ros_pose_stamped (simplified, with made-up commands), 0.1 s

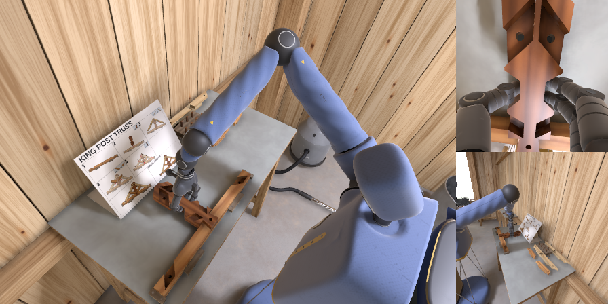R 618 122 46, 0 9 -100, 12 -99 -9, 36, tips 0 -28 176, 15 30 178, -15 30 178. Base. Camera 192 523 1024, 36 -56 -74, -78 -62 10
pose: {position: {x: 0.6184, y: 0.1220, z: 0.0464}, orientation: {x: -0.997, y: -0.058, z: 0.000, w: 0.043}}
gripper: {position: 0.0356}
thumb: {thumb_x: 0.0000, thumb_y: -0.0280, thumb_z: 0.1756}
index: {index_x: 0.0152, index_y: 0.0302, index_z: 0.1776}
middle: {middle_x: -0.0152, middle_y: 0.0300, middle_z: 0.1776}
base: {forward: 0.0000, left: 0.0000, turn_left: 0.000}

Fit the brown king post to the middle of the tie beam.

pose: {position: {x: 0.6188, y: 0.1213, z: 0.0443}, orientation: {x: -0.998, y: -0.058, z: -0.005, w: 0.025}}
gripper: {position: 0.0211}
thumb: {thumb_x: 0.0000, thumb_y: 0.0013, thumb_z: 0.1630}
index: {index_x: 0.0152, index_y: 0.0068, index_z: 0.1697}
middle: {middle_x: -0.0152, middle_y: 0.0046, middle_z: 0.1686}
base: {forward: 0.0000, left: 0.0002, turn_left: 0.000}
